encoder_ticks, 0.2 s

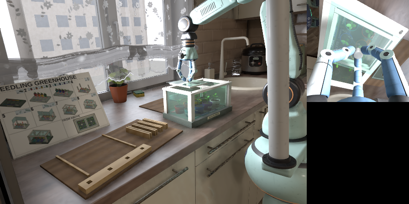R joints -6 0 107 2 67 16, 390 51 208, 0 4 -100, 98 -19 -1, 16, tips 0 -15 146, 13 8 145, -15 9 145. Torso joints 304. Base. Camera -251 848 397, 72 -63 -28, -67 -74 -7
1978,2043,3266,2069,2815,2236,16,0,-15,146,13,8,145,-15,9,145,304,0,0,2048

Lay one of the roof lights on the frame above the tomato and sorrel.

1977,2044,3272,2069,2808,2231,1,0,-5,140,1,1,138,-2,2,138,304,0,0,2048
